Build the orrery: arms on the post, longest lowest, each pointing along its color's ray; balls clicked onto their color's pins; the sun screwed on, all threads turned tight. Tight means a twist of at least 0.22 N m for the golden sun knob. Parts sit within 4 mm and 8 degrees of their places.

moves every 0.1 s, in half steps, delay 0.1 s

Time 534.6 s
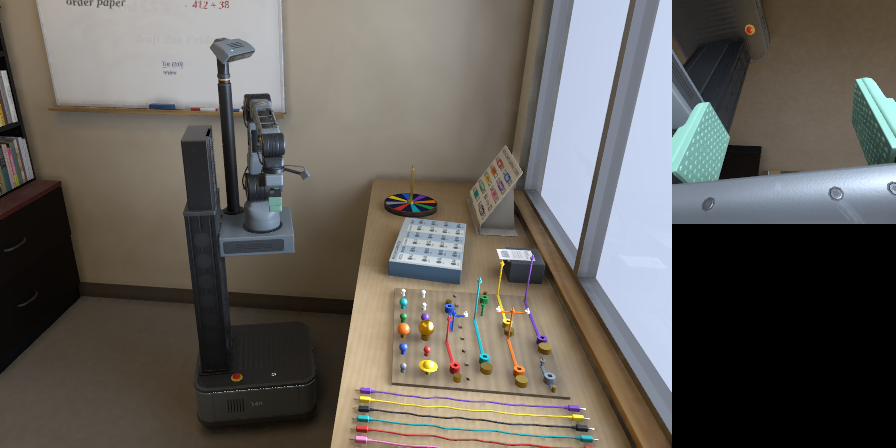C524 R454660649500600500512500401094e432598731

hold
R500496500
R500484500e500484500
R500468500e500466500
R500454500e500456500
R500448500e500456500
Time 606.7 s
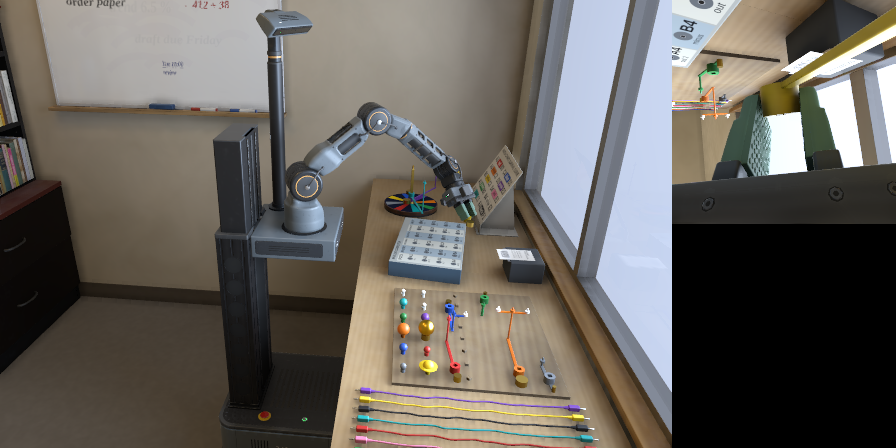C524 R620684684538574444582501557025e534599692

R482476630505470503500
R481476629504470502500
R481476632503470500500
R478476632503470500500
R477476627502470499500
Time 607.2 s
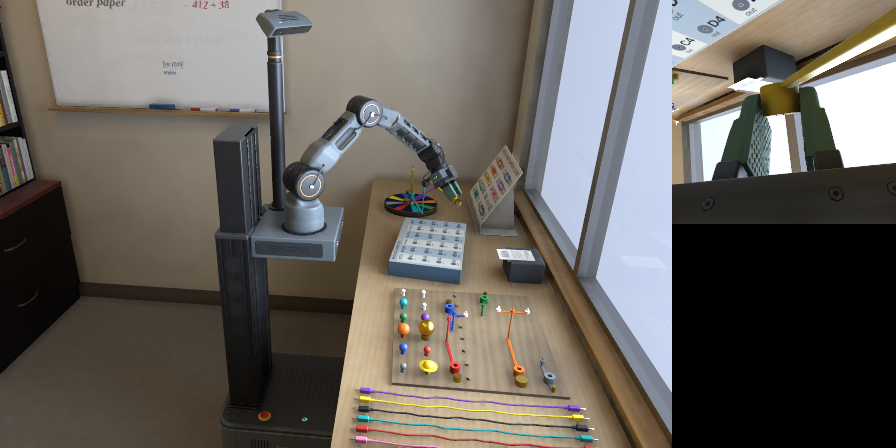C524 R614677720550576459563500577025e526595703

R475476626500470497500
R474476627500470497500
R474478627499472496500
R471476627498472494500
R472476628498470494500
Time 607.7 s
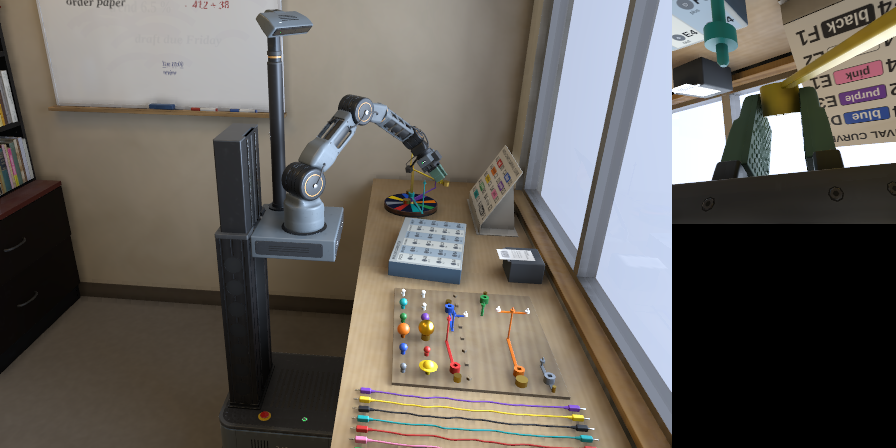C524 R607671754561574474540499591025e520597715

R472478628498472494500
R471480627498476494500
R470480625498480494500
R472484613499486496500
R476492596500492497500
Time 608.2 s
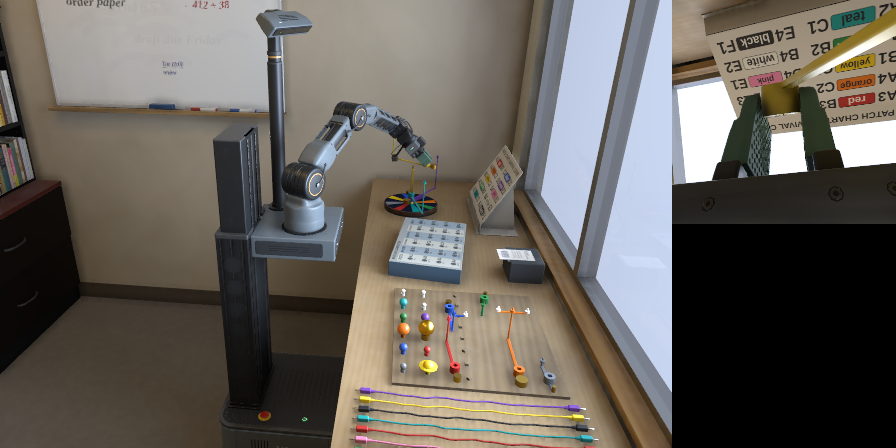C524 R599666788570570486519500598025e515605728

R484500568
R489504543
R497504518
R500502506
hold
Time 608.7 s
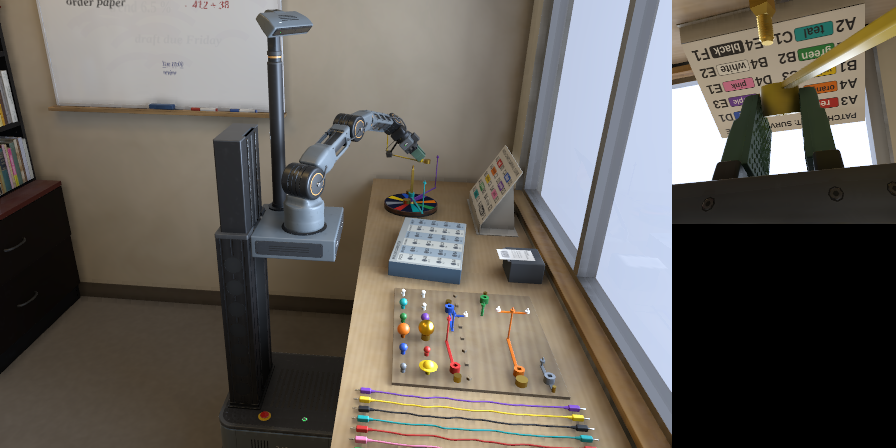C524 R596666801570570488517500599025e515617737

hold
R483500501
R467502504
R465510506
R473522505500498500500
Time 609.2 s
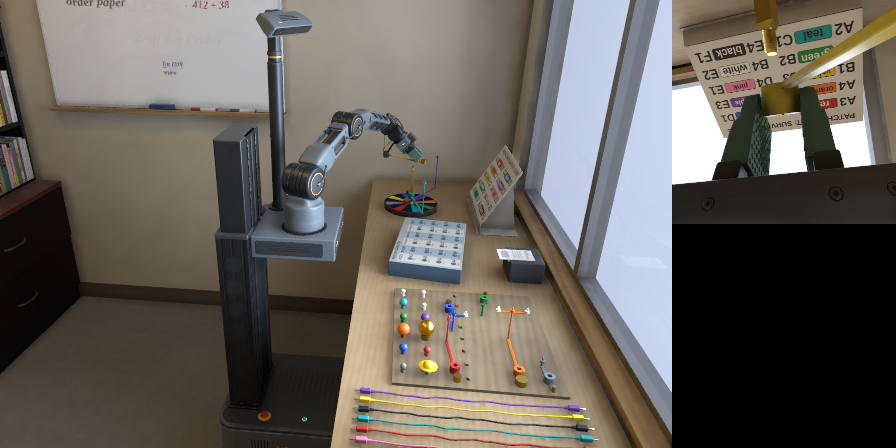C524 R591666802571570488517500599025e513615737

R487528503
R496528501
R499526498
R502520499
R500516500
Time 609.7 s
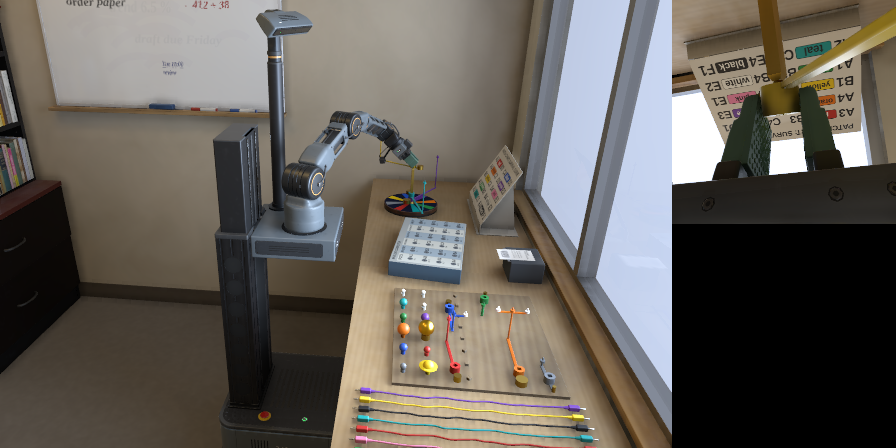C524 R589674803571570488516500599025e512615738

R500516500
R500526500
R500540500
R500566500
R500588500
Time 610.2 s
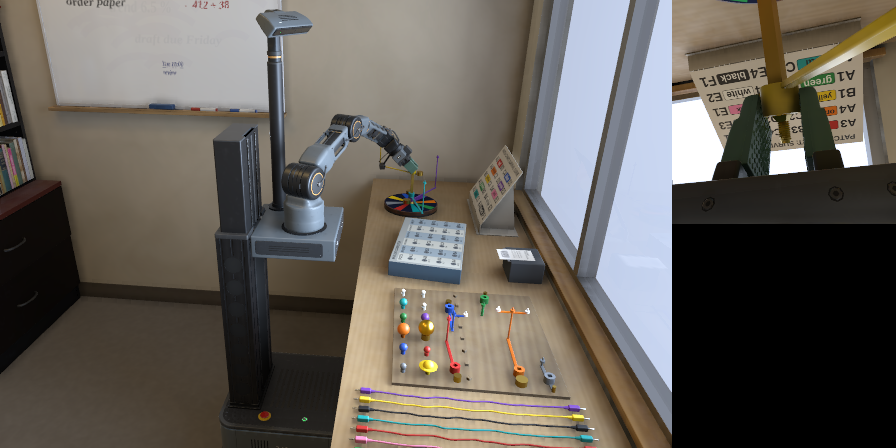C524 R589682803571570489516500599025e512618739

R500588500
R500574500
R500550500
R500530500
R500512500
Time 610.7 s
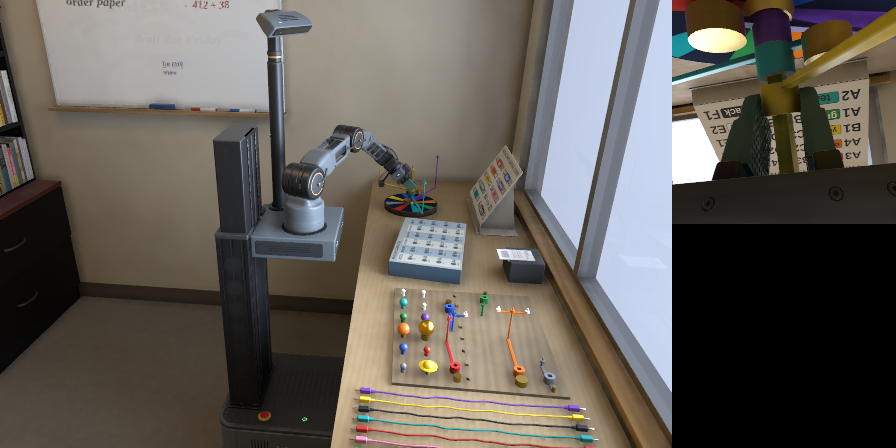C524 R589701803571570488516500599025e514629742

hold
hold
hold
R500498500500500500513
hold
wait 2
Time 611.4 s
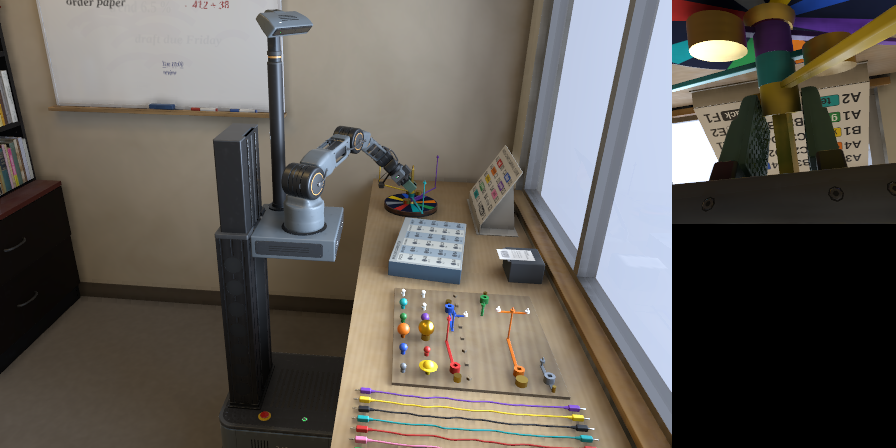C524 R589702803571570488516500599032e514630742

hold
hold
R500492500
R500476500
R500450500
R499424498
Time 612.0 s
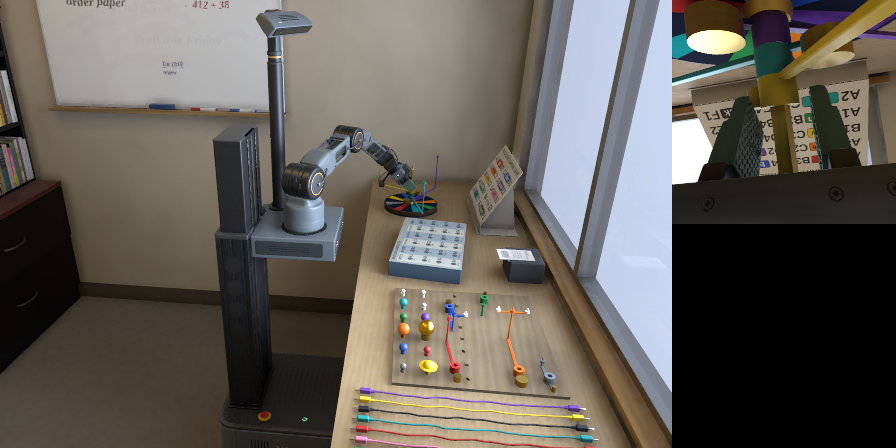C524 R589700803571570488516500599038e514629742

R500400497
R500380497
R502368493501502502500
R502370487505506503500
R506378476511510507500
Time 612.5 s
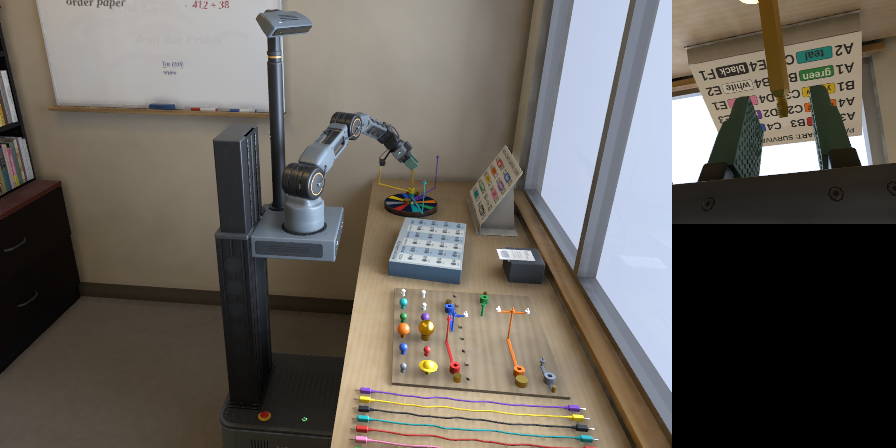C524 R589672802570570489516500599038e512615737

R507398462515514511500
R510428450518518511500
R514464439519520513500
R518492422521524516500
R521506401524530519500
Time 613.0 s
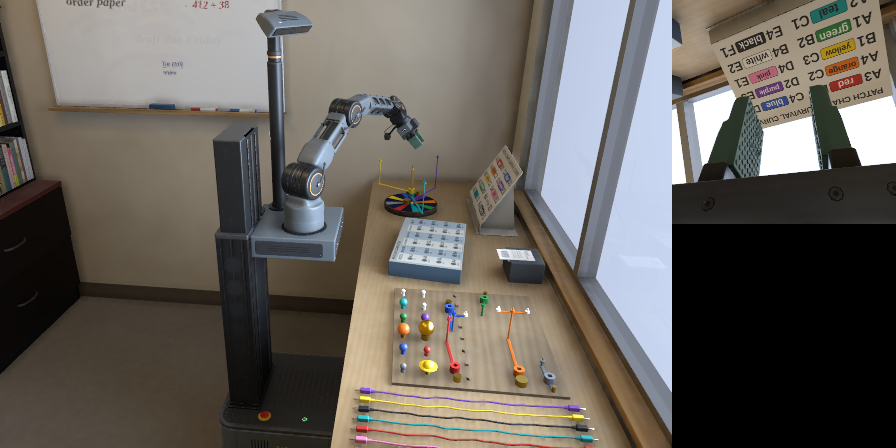C524 R591649791562578490530488595038e511601727

R520510384527534522500
R517514375528538524500
R512514369526542525500
R507514369523542527500
R502514370520542527500
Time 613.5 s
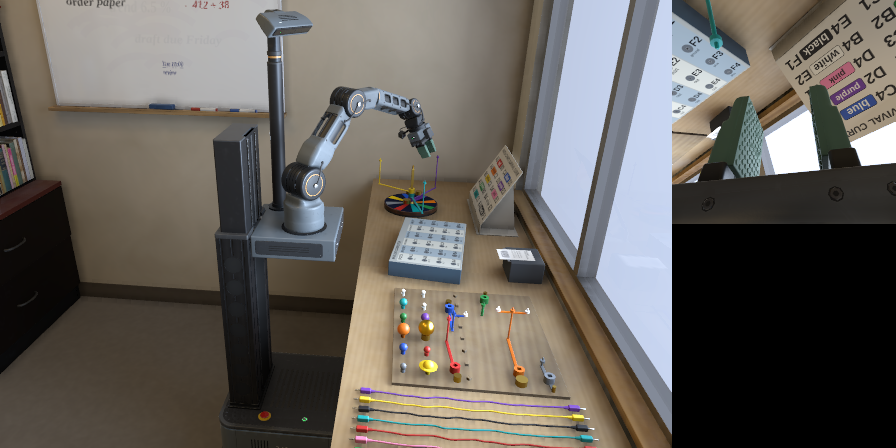C524 R596652761542590493562477575038e513588709

R498514368519544526500
R492512370516546525500
R488512368513546528500
R484512370510544528500
R480512371508540525500
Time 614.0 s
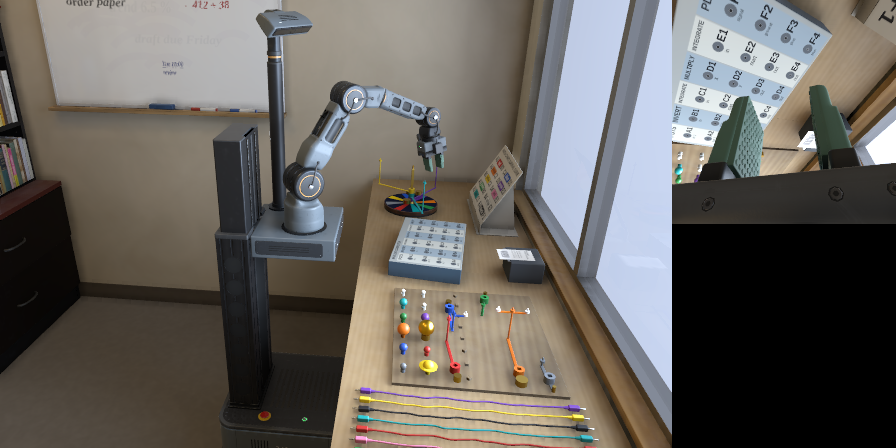C524 R595655726517599498591485539038e512582693

R476514376505532522500
R478516390502522514500
R484520416499512508500
R490524448
R496520477
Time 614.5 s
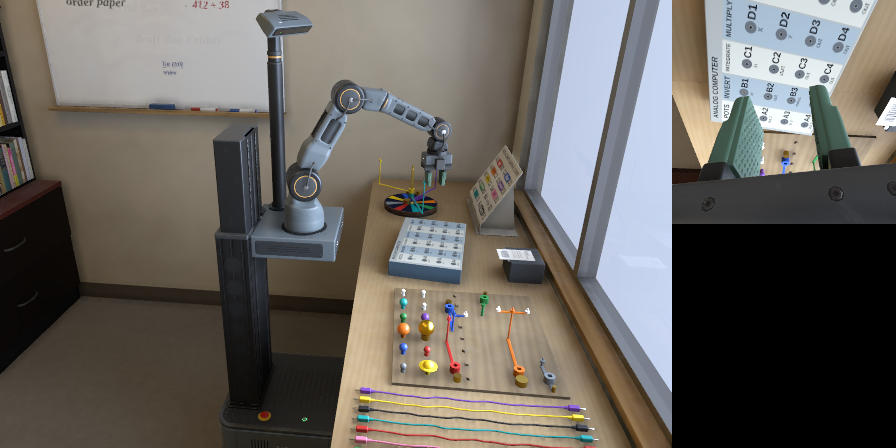C524 R590659695500600501599499514038e511579682

R499510493
R500502497
hold
hold
B499500502
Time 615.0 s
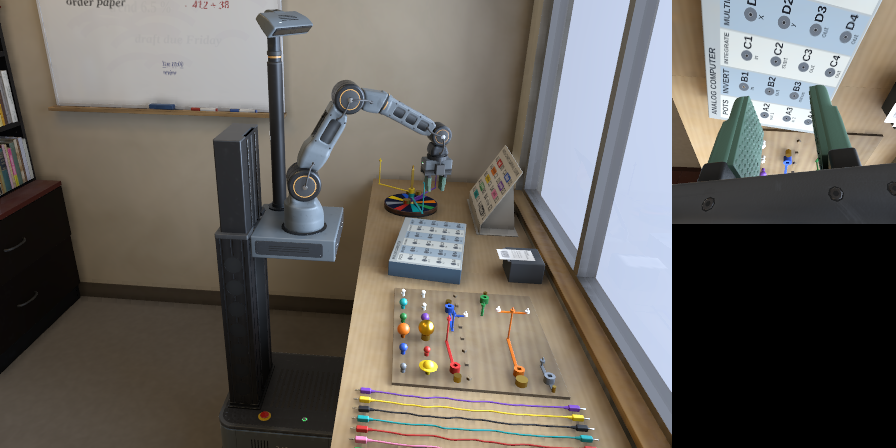C524 R590662692500600500599500514038e512579682

B498500506
B495500514
B492500521
R500500503 B489500529
B486500535
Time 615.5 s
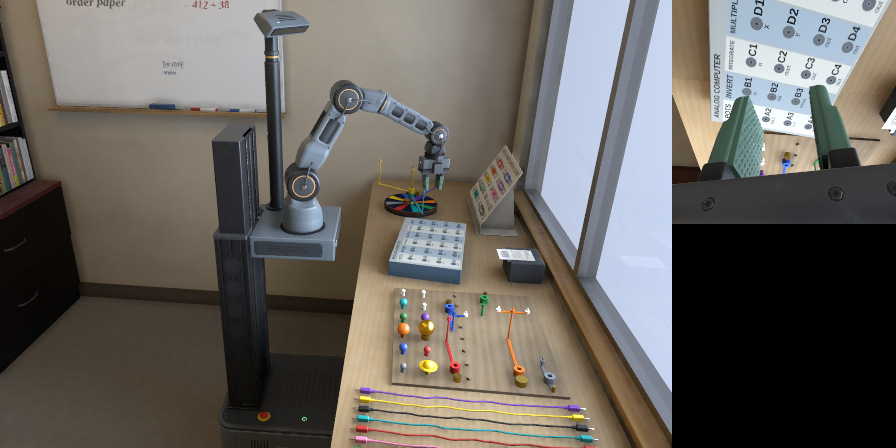C524 R587662697500600500598500517038e509579684

R498500501 B484499541
B481499547
B479499553
R498500501 B477499558
B475499563
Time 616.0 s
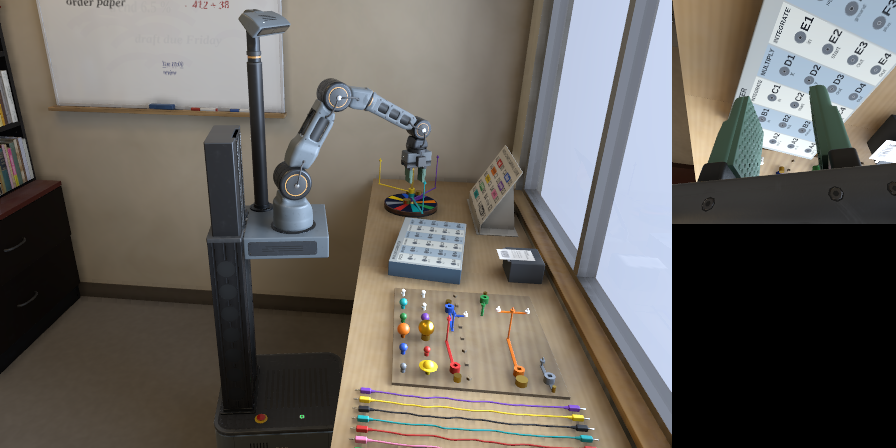C524 R573662718500600500594500533038e499579692

B472498569
B471498573
B470498576
B469498578
B468497581
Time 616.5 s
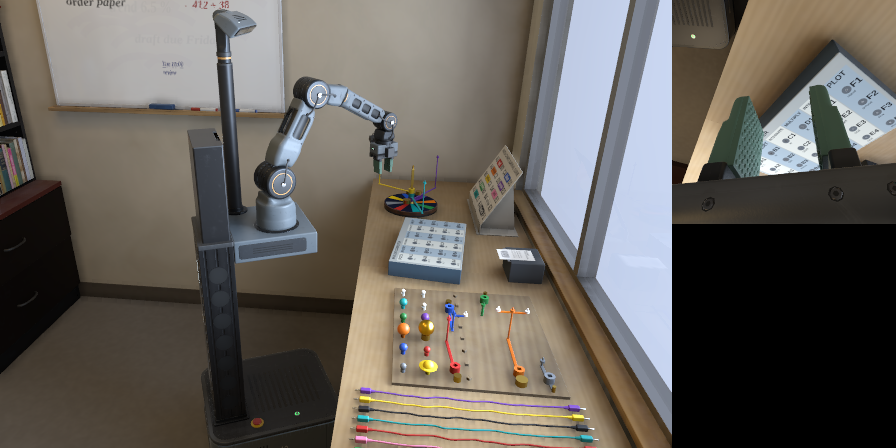C524 R545662745500600500583500556038e479579701

B466497584
R498498501 B466497585
B466497584
B466497586
B465497586
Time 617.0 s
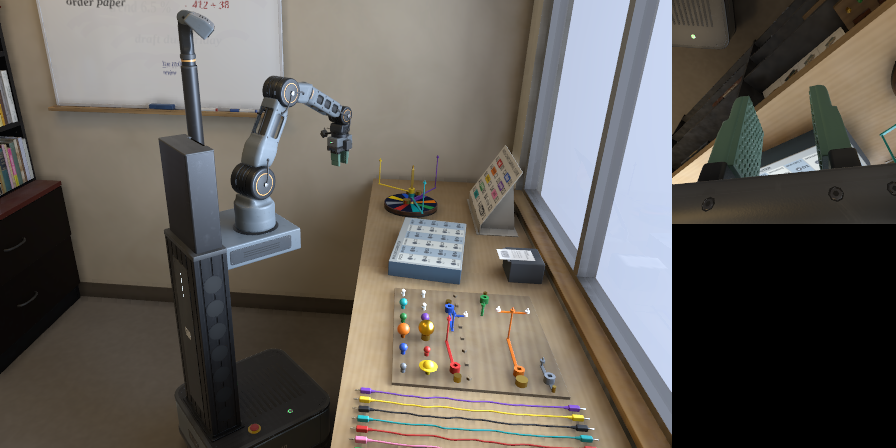C524 R502662767500600500562500579038e454579705

B466497584
R502500499 B467497581
B468497579
B469497577
B471497573
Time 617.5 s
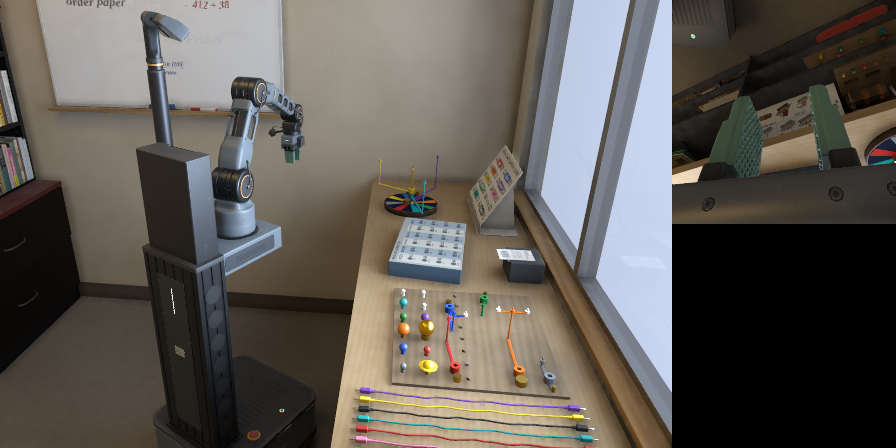C524 R454662775500600500534500594038e428580701

B472497568
B473498565
B475498561
R502500499 B477498556
B480498551
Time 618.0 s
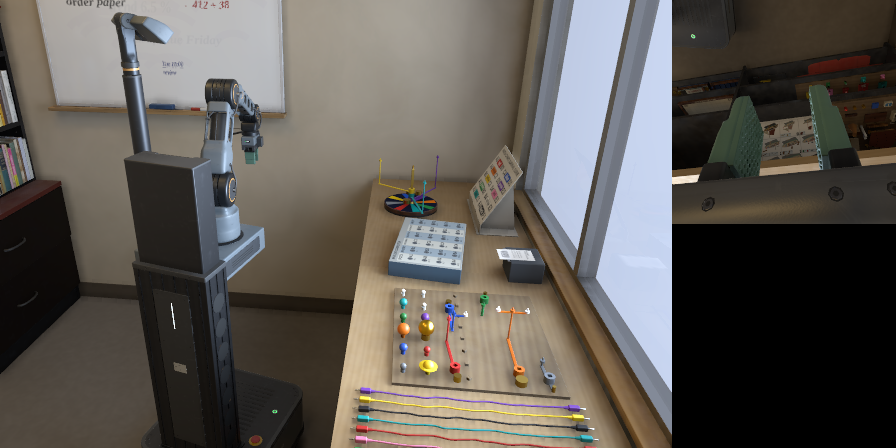C524 R415662770500600500509500600038e408580692

B482498545
B485498539
R501500502 B487498533
B490499526
R503500500 B493499519
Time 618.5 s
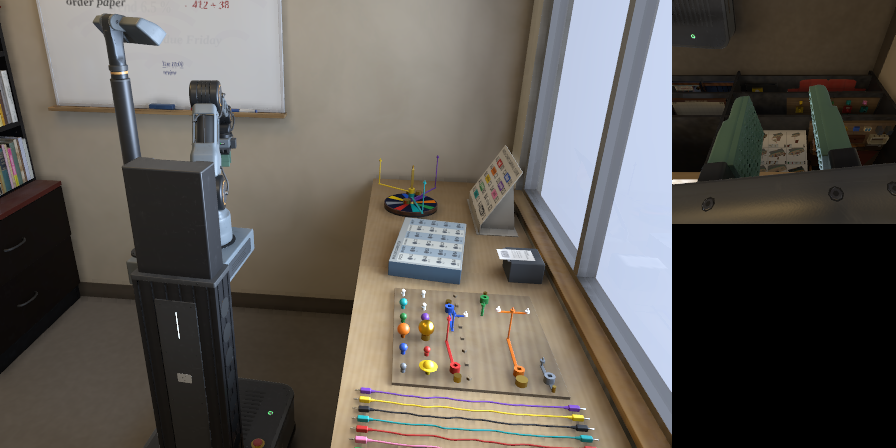C524 R391662762500600500493500600038e397579683

B495499513
B497499508
B495499501
R501500502 B487499496
B476499491
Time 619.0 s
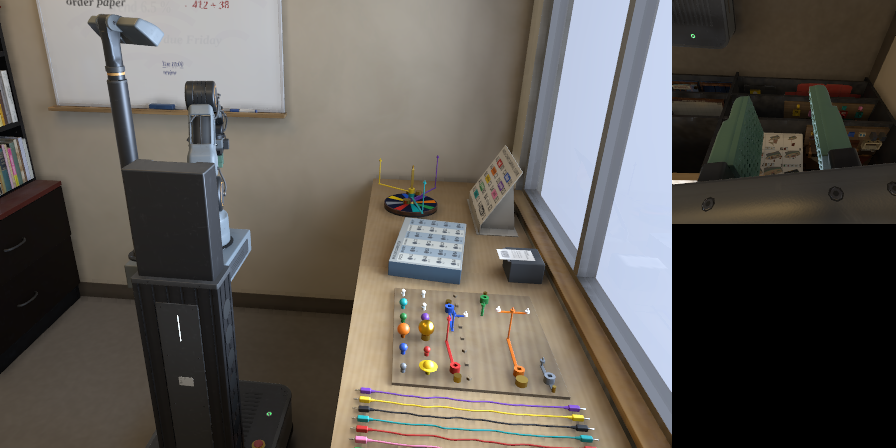C524 R386662758500600500489500599038e395579680

B465499482
B456500474
R502500499 B448501468
R502500499 B441502466
B436503465
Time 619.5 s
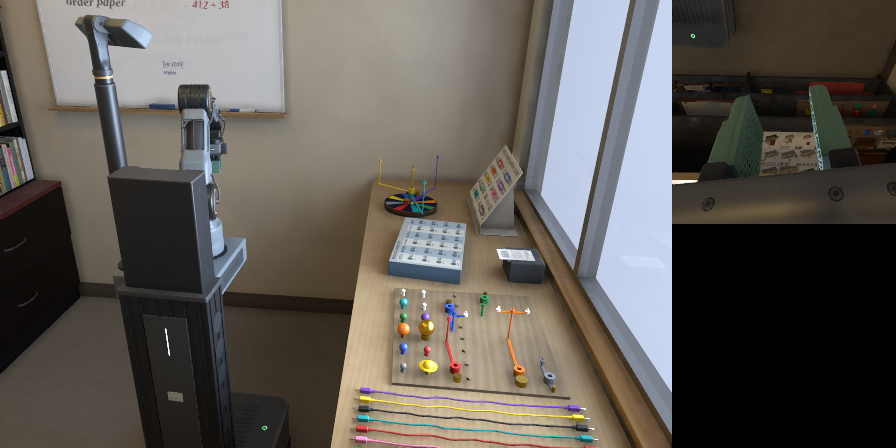C524 R388662740500600500492500600038e394580661

B432503465
B432504467
B431504468
B434504471
B437503475
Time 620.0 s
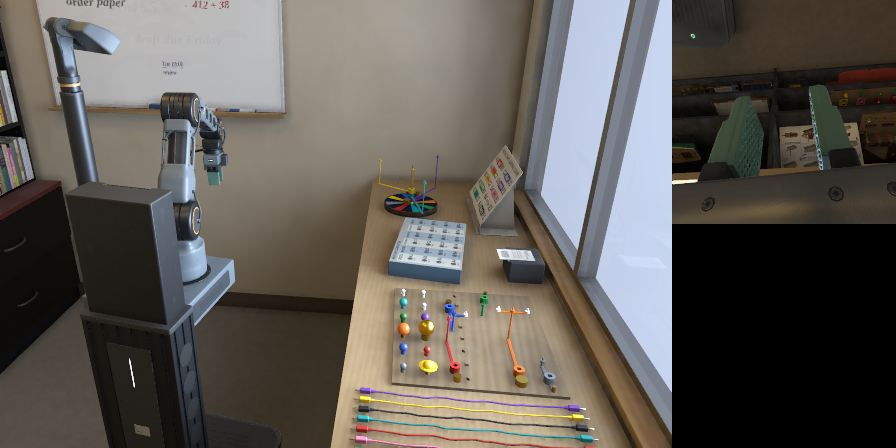C524 R395662704500600500503500600038e392579626

B444503478
B450503481
R498500501 B459503486
B468502492
B479502496
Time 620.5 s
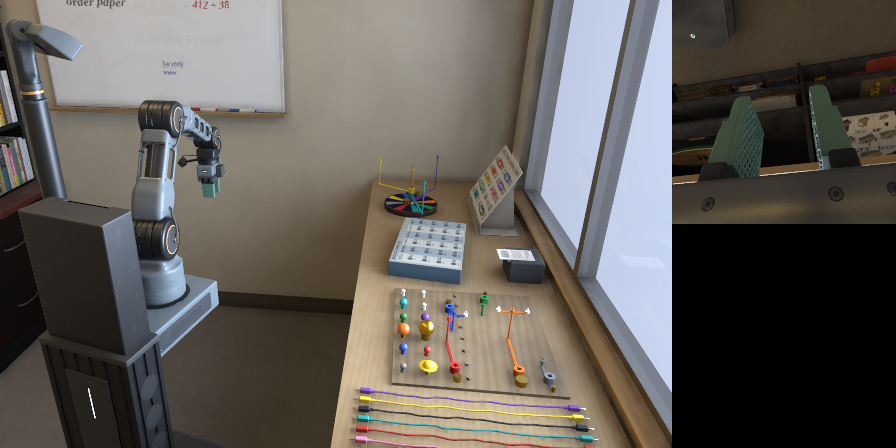C524 R397662676500600500512500599038e387579598

B490502500
R503502503 B497502497
B500502489
B499502476
B498502463
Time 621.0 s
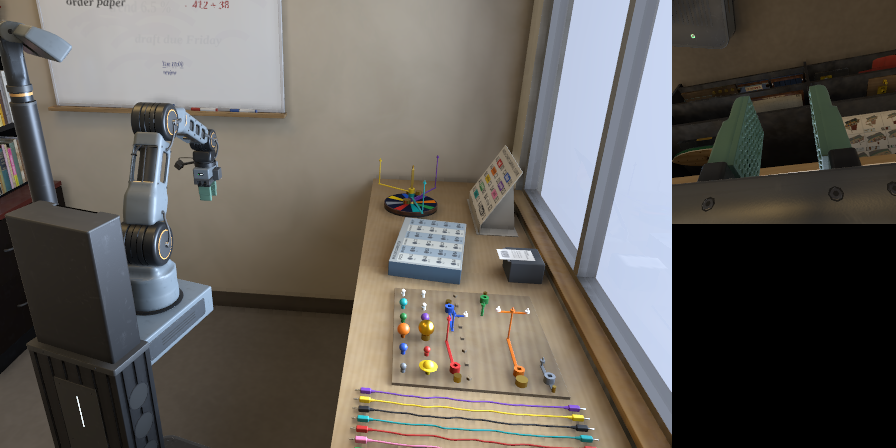C524 R396662670500600500514500599038e385579592

R503500500 B497502454
B497502446
R502500499 B496502439
B496502433
B496502429
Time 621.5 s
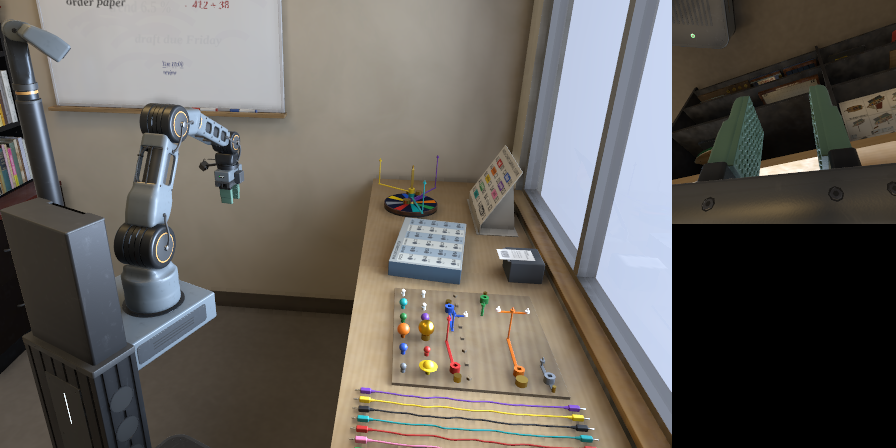C524 R418662663500600500531500595038e393580588

R502500499500502500500 B496502425
B496502421
B496502421
B495502420
B496502422
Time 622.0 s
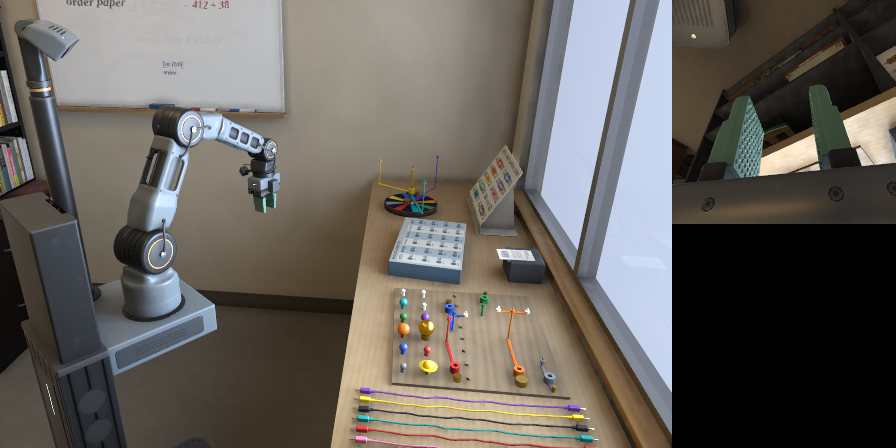C524 R449662643500600500557500582038e404579578

B496502425
R501500502 B497502430
B497502436
B498502443
R498500501 B498502451
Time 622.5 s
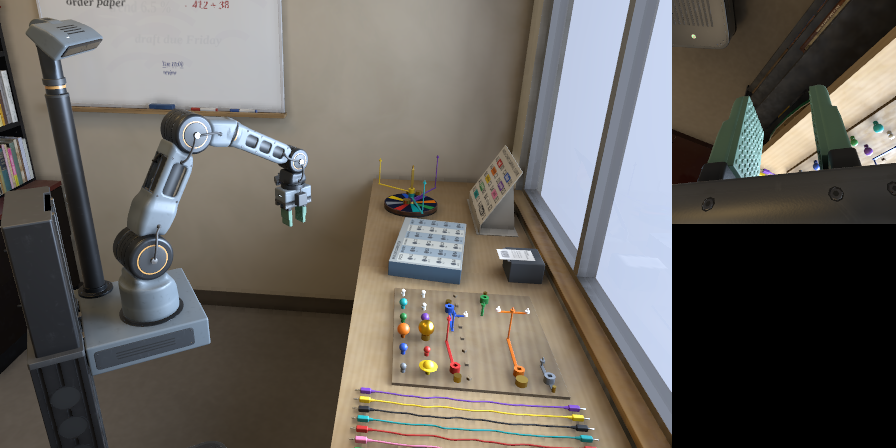C524 R472662617500600500577500564038e412580567

B499502461
B499502470
B500503480
R498500501500498500500 B502503490
B508502494
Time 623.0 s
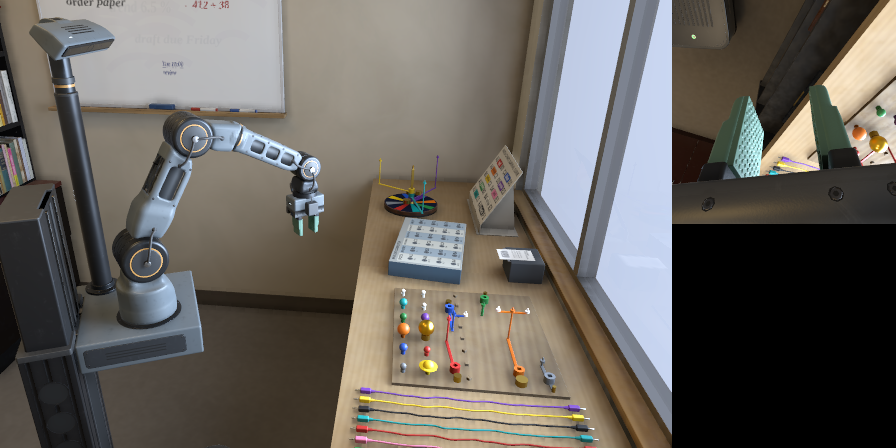C524 R481662602500600500585500552038e414579560

R500500503 B520502485
B534501470
R507502499 B547500454
B555498444
B560497442
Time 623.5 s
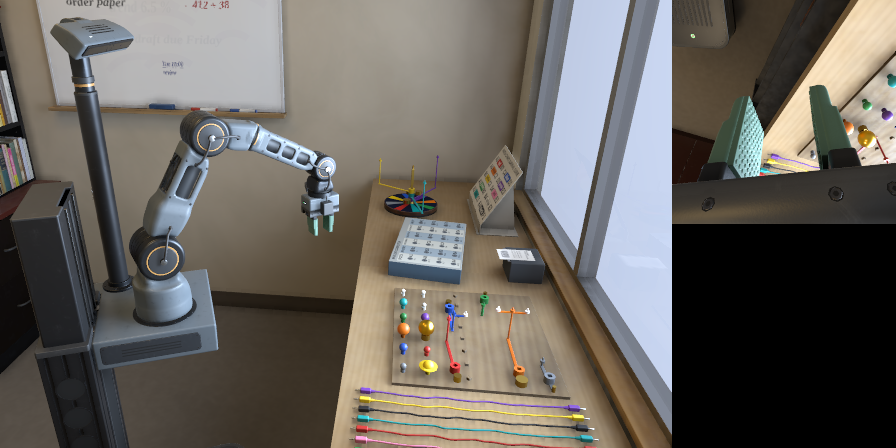C524 R495662601500600500587500550038e427579562

B562497442
B562497446
B555497451
B546497458
B534497468
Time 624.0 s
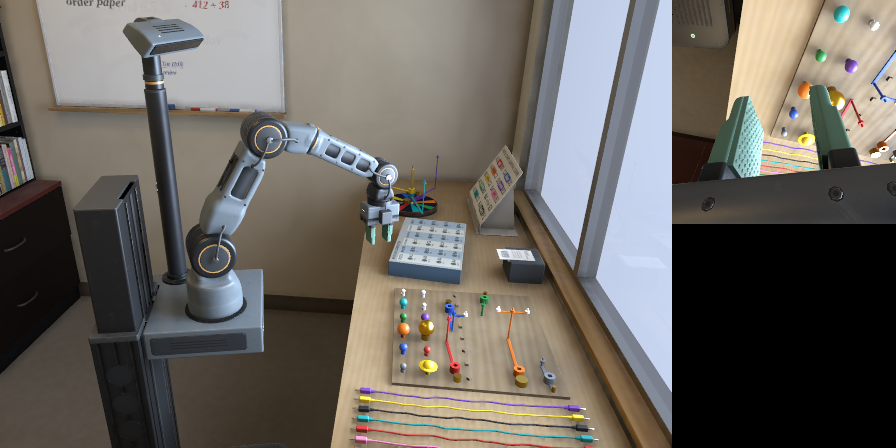C524 R535662587500600500594500535038e461580560

B520498480
R496498501
R494498502 B502498500
B501498502
B503498501
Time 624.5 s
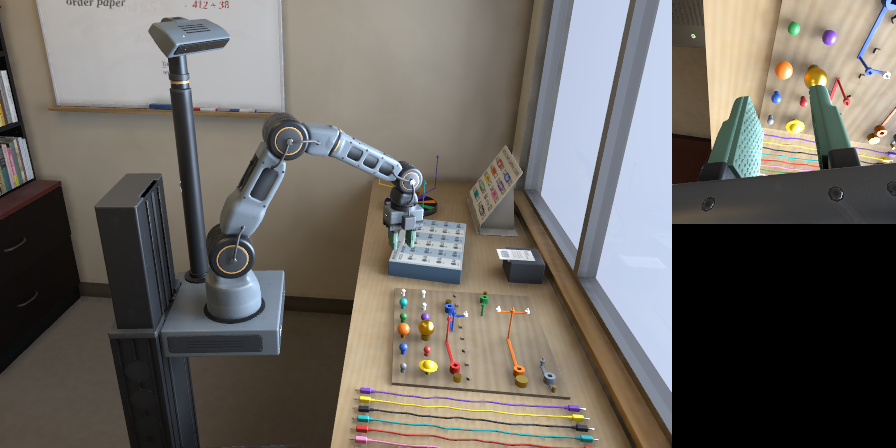C524 R547662579500600500596500528038e471579557

B504498499
B504498498
B505498497
B506498496
B507498495
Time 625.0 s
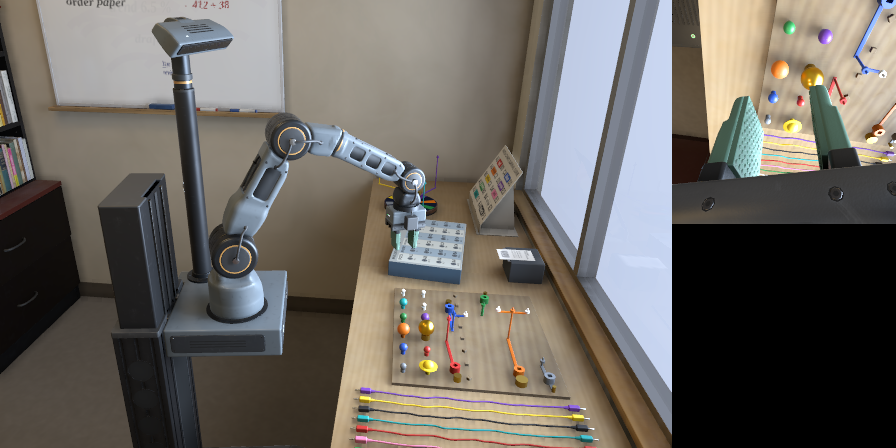C524 R549662579500600500596500528038e473579557

B508498495
B508498495
B509498495
B509498495
B510498495
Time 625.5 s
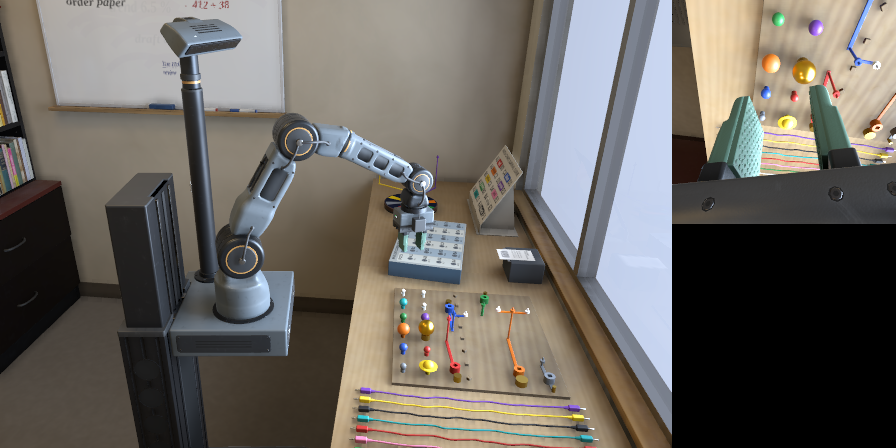C524 R554662576500600500597500525038e478579556

B510498495
B511498494
B511498494
B511498495
B511498495
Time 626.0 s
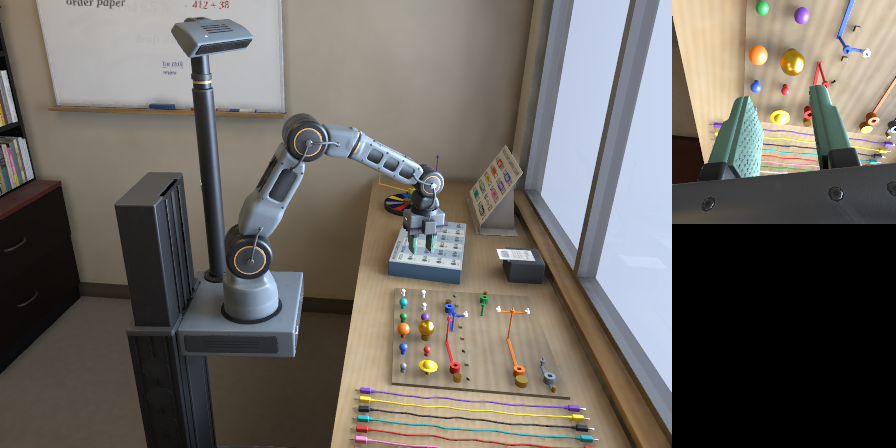C524 R561662572500600500597500522038e484579554

B511498494
B510498495
B510498496
B510498495
B510498495
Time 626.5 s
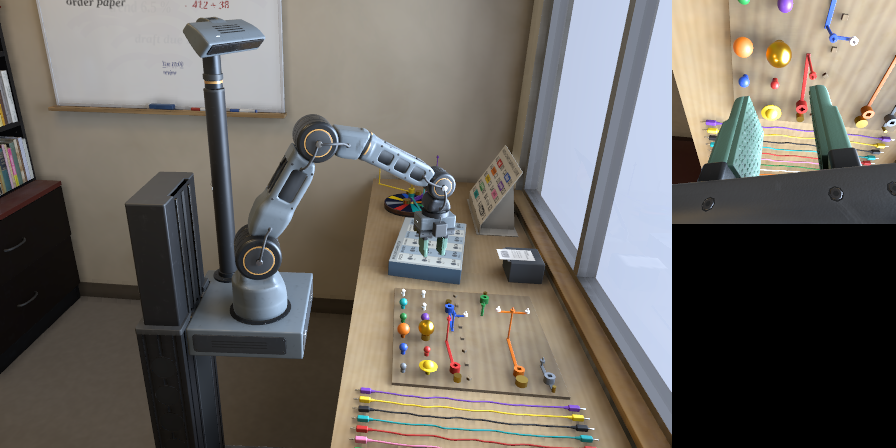C524 R567662568500600500598500520038e490579553

B509498496
B509498496
B508498496
B508498496
B507498496
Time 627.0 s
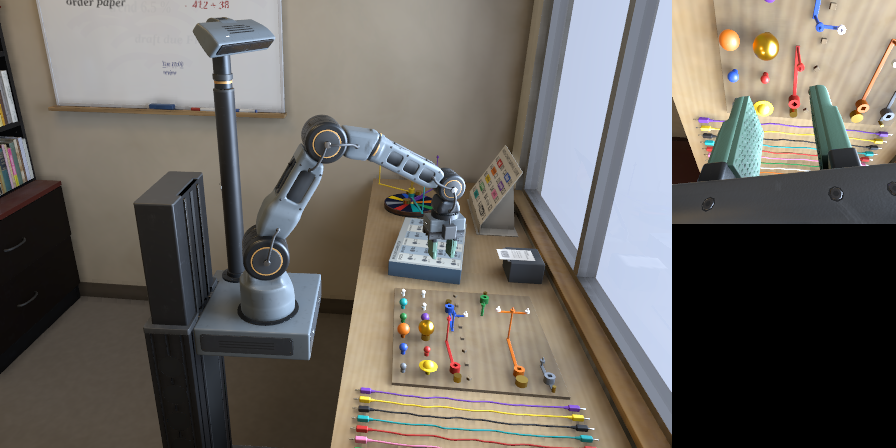C524 R572662565500600500598500518038e495579551

B506498496
B505498497
B505498496
B504498496
B503498497
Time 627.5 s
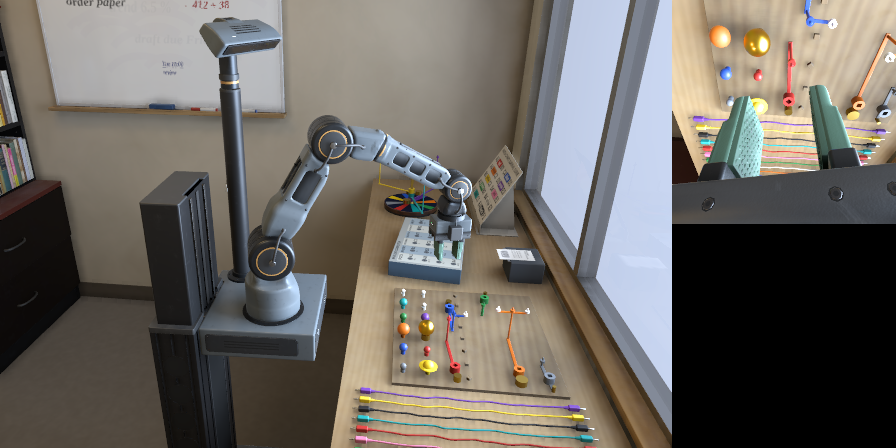C524 R576662563500600500599500516038e498579550

hold
hold
hold
B500500500
hold
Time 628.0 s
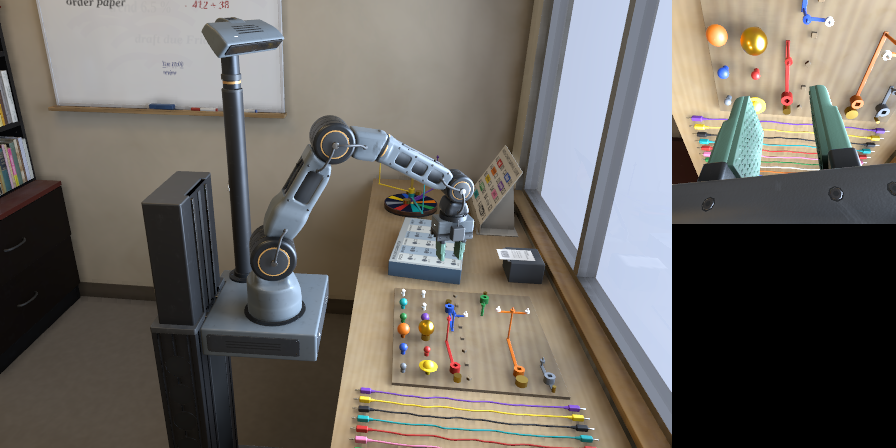C524 R577662563500600500599500516038e499579550

hold
hold
hold
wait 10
R508506488500500500509
R518516472
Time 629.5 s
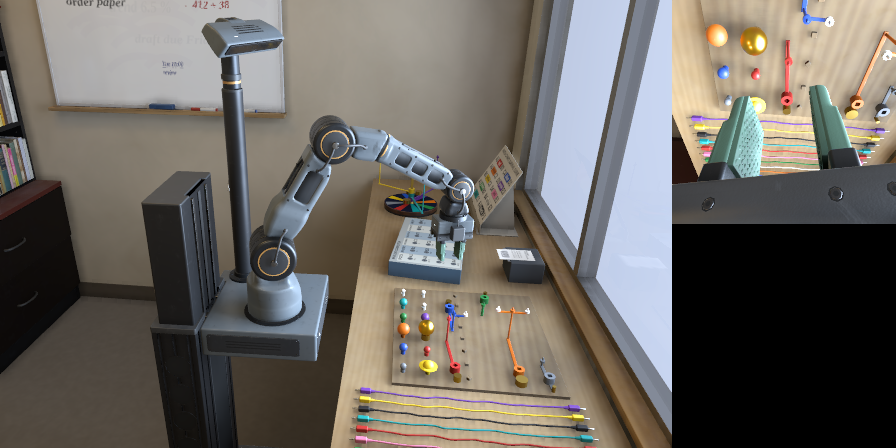C524 R577662562500600500599500516038e499579550

R532532452503504500500
R544546434504508499500
R554560418507512499500
R558566411510514499500
R562570409512516498500
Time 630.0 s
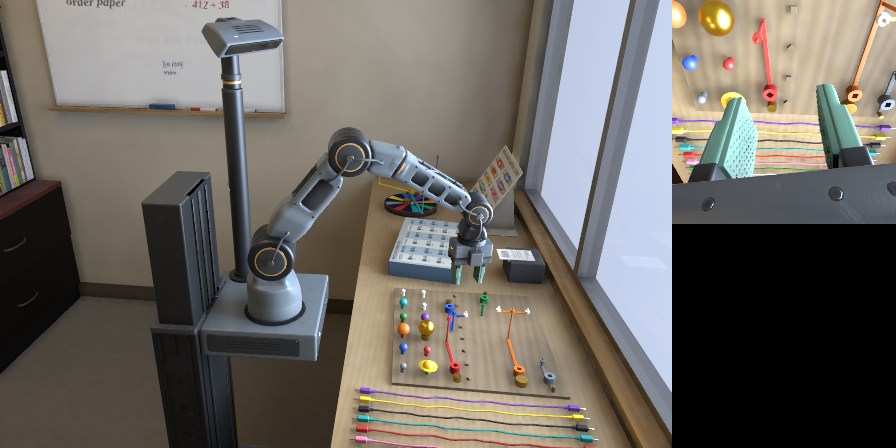C524 R588674546500600504600499509047e509585545

R563570407512516498500
R563572407510516499500
R560572410510516499500
R558576411511516501500
R558576414511516501500
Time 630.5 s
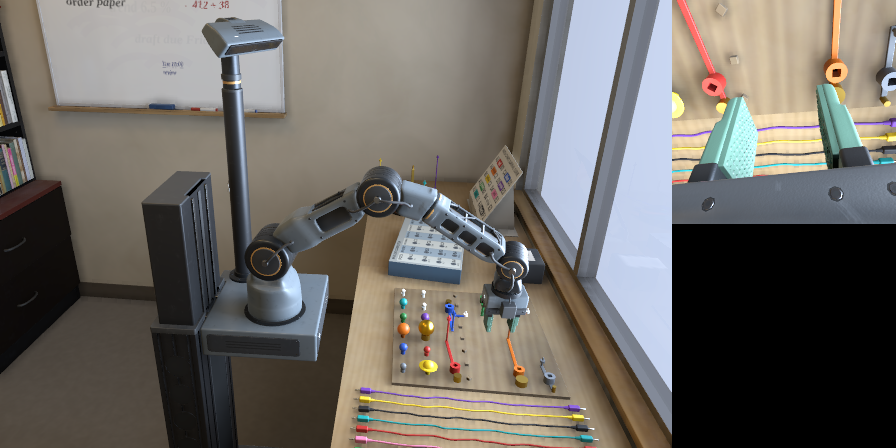C524 R604693522501599515600499495047e526605532

R550576426507512499500
R540570442504506499500
R526558462
R514544483
R505522496499502498500
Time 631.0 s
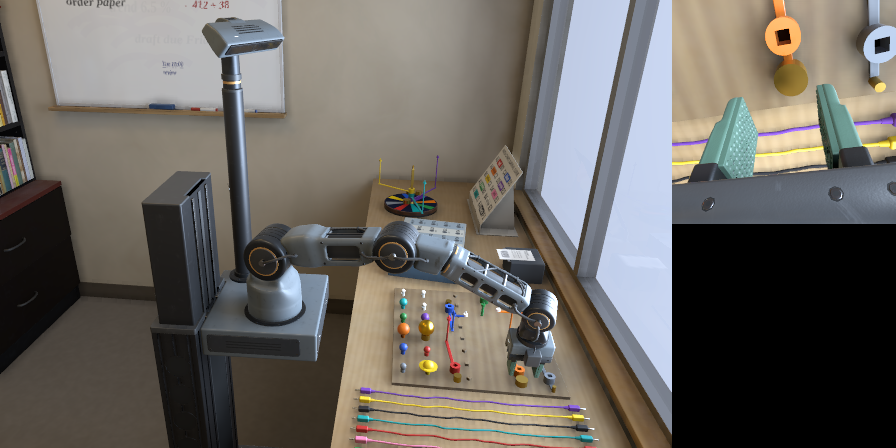C524 R614711506502598520599501488047e536634521

hold
hold
R500500500
R500504500
R504516502500498500500
R507530502
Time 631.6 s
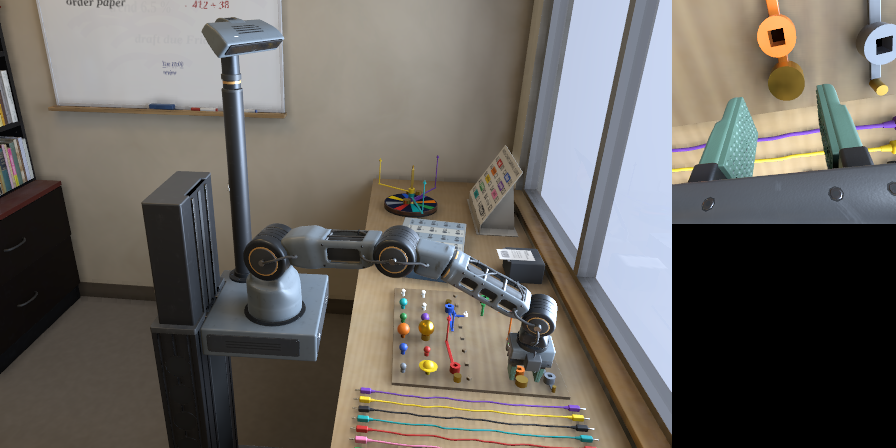C524 R615713506502598520599500487047e537637521

R507536502
R503532500
R500518500
R500506500
hold
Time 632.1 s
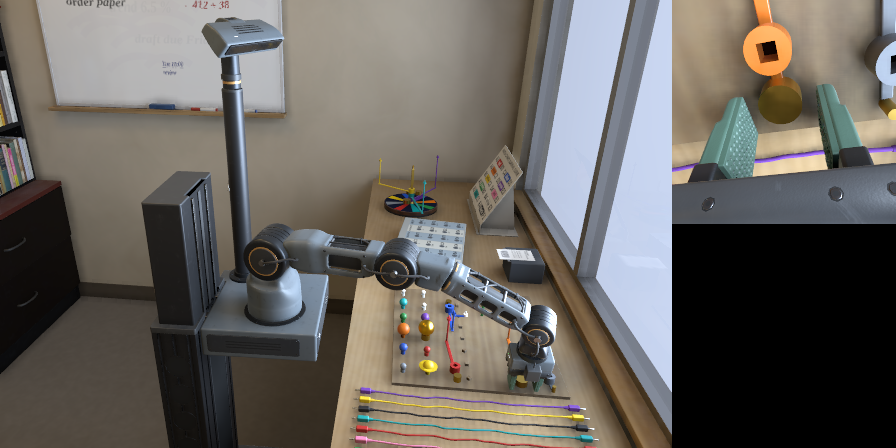C524 R616720507502598520599500488047e538645521

R500500500500500500460
R500500500500500500460
R500500500500500500460
hold
R500500500500500500460
R500500500500500500466
hold
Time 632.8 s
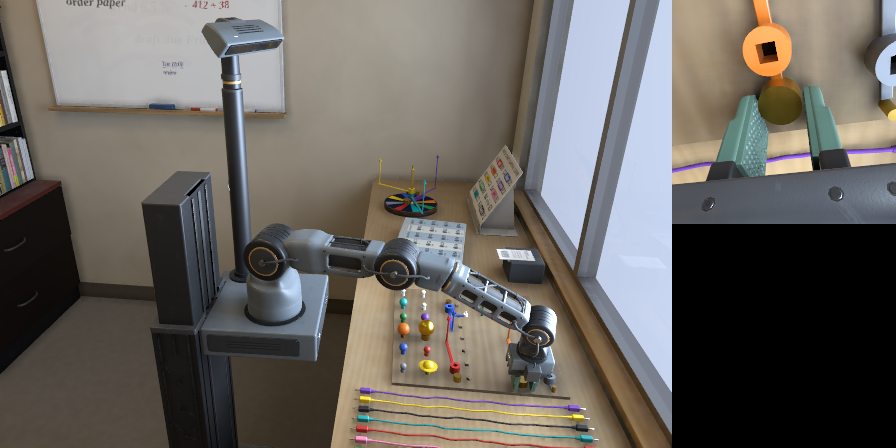C524 R616720507502598520599500488028e538645521

hold
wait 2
R500484500
R498466504
R490448522500498500500
R477438543499496498500
